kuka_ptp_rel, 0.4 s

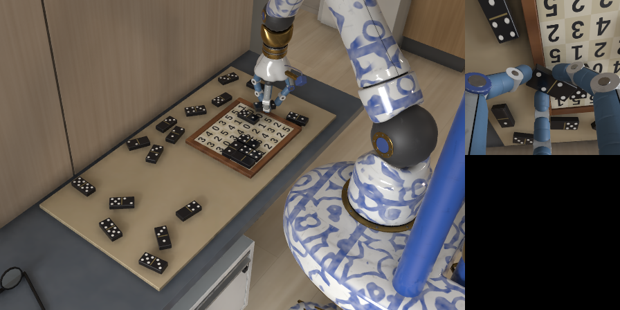R joints 19 43 -13 103 14 36 -92, 469 -228 59, 0 -1 -100, 62 79 -1, 27, tips 0 -21 146, 19 10 146, -19 10 146. Torso joints 527. Base. Camera -147 835 995, 41 -61 -68, -80 -60 5

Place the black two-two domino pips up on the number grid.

PTP_REL {A1 -1.29, A2 -3.95, A3 6.22, A4 8.23, A5 -6.28, A6 -5.41, A7 -19.92}
GRIP(12.2)
